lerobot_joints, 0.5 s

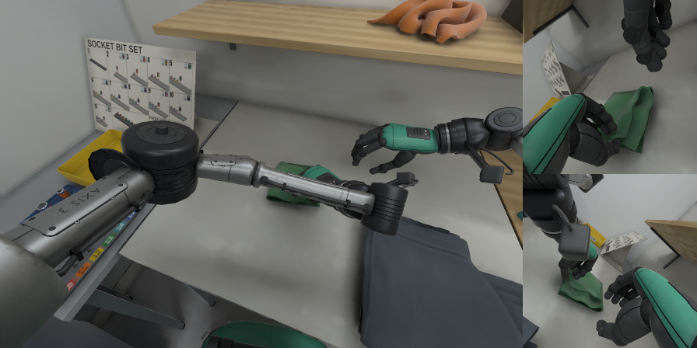R joints 54 61 -50 93 125 -58 -70, 511 -181 914, 10 39 -92, 18 90 40, 34, tips 14 22 124, 21 71 126, 4 71 125, -12 72 122, -27 74 109. L joints 82 -2 -100 90 34 -115 126, 458 -61 849, 21 16 -96, -77 -59 -26, 13, tips 15 -33 124, 20 -61 125, 4 -62 125, -12 -60 122, -28 -62 109. Torso joints 238. Base. Head 8 42. Camera 139 12 1286, 64 10 -76, 14 -99 -2
{"right_j1.pos": 53.5, "right_j2.pos": 61.2, "right_j3.pos": -50.2, "right_j4.pos": 93.2, "right_j5.pos": 124.8, "right_j6.pos": -58.3, "right_j7.pos": -70.3, "right_grip.pos": 35, "right_thumb_x.pos": 14.4, "right_thumb_y.pos": 22.2, "right_thumb_z.pos": 124.4, "right_index_x.pos": 20.8, "right_index_y.pos": 71.0, "right_index_z.pos": 125.7, "right_middle_x.pos": 3.9, "right_middle_y.pos": 71.4, "right_middle_z.pos": 125.3, "right_ring_x.pos": -12.3, "right_ring_y.pos": 71.9, "right_ring_z.pos": 121.5, "right_little_x.pos": -27.4, "right_little_y.pos": 73.7, "right_little_z.pos": 109.2, "left_j1.pos": 81.6, "left_j2.pos": -1.9, "left_j3.pos": -100.3, "left_j4.pos": 90.0, "left_j5.pos": 33.6, "left_j6.pos": -115.2, "left_j7.pos": 126.2, "left_grip.pos": 14, "left_thumb_x.pos": 14.9, "left_thumb_y.pos": -32.7, "left_thumb_z.pos": 124.1, "left_index_x.pos": 20.3, "left_index_y.pos": -60.6, "left_index_z.pos": 124.5, "left_middle_x.pos": 4.4, "left_middle_y.pos": -61.6, "left_middle_z.pos": 125.2, "left_ring_x.pos": -12.5, "left_ring_y.pos": -60.4, "left_ring_z.pos": 121.8, "left_little_x.pos": -27.5, "left_little_y.pos": -62.0, "left_little_z.pos": 109.5, "t1.pos": 238.2, "forward.pos": 0.0, "left.pos": 0.0, "turn_left.pos": 0.0, "pan.pos": 8.0, "tilt.pos": 42.0}

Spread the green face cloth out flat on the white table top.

{"right_j1.pos": 53.5, "right_j2.pos": 61.2, "right_j3.pos": -50.2, "right_j4.pos": 93.2, "right_j5.pos": 124.8, "right_j6.pos": -58.3, "right_j7.pos": -70.3, "right_grip.pos": 35, "right_thumb_x.pos": 14.6, "right_thumb_y.pos": 22.2, "right_thumb_z.pos": 124.3, "right_index_x.pos": 20.8, "right_index_y.pos": 71.1, "right_index_z.pos": 125.7, "right_middle_x.pos": 3.9, "right_middle_y.pos": 71.5, "right_middle_z.pos": 125.3, "right_ring_x.pos": -12.3, "right_ring_y.pos": 71.4, "right_ring_z.pos": 121.5, "right_little_x.pos": -27.4, "right_little_y.pos": 73.2, "right_little_z.pos": 109.2, "left_j1.pos": 91.2, "left_j2.pos": 3.1, "left_j3.pos": -101.0, "left_j4.pos": 101.3, "left_j5.pos": 43.2, "left_j6.pos": -112.6, "left_j7.pos": 126.5, "left_grip.pos": 29, "left_thumb_x.pos": 14.8, "left_thumb_y.pos": -25.0, "left_thumb_z.pos": 124.0, "left_index_x.pos": 21.0, "left_index_y.pos": -68.4, "left_index_z.pos": 125.2, "left_middle_x.pos": 4.0, "left_middle_y.pos": -68.3, "left_middle_z.pos": 125.1, "left_ring_x.pos": -12.5, "left_ring_y.pos": -68.6, "left_ring_z.pos": 121.8, "left_little_x.pos": -27.6, "left_little_y.pos": -70.5, "left_little_z.pos": 109.5, "t1.pos": 238.5, "forward.pos": 0.0, "left.pos": 0.0, "turn_left.pos": 0.0, "pan.pos": 7.9, "tilt.pos": 42.0}
